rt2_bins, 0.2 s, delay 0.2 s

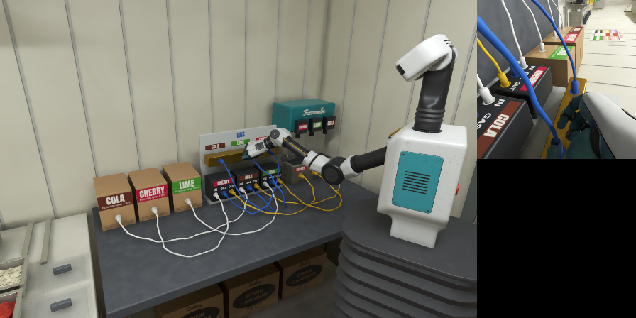R 747 -296 212, 67 -35 -65, 46 89 -1, 13, tips 17 27 107, 18 67 107, 7 44 74, -10 40 65, -22 39 59. Base. Camera -40 924 753, 53 -77 -35, -82 -57 0

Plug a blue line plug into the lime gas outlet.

0 116 136 146 128 128 128 223 128 128 128 128 128 128 128 128 128 128 128 128 128 128 128 128 128 128
